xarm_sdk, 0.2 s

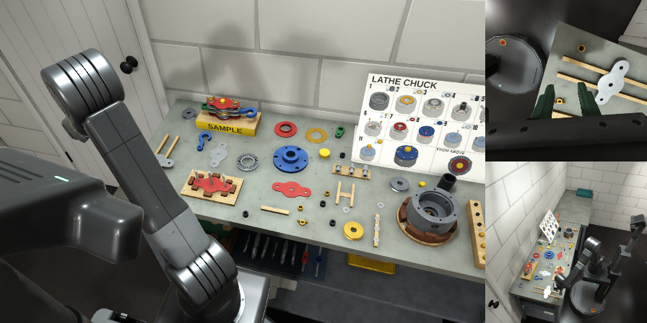R 370 377 124, 1 -5 -100, 91 40 -1, 35. Base. Camera -203 -214 921, 63 23 -75, 28 -96 -7
arm.set_servo_cartesian([370.1, 376.7, 123.5, -179.6, 3.0, 113.9])
arm.set_gripper_position(267)
base.move(0.0, 0.0, 0.0)

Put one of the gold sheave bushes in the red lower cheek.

arm.set_servo_cartesian([381.7, 407.0, 83.6, -180.0, 0.9, 102.3])
arm.set_gripper_position(232)
base.move(-0.2, -0.1, 0.0)
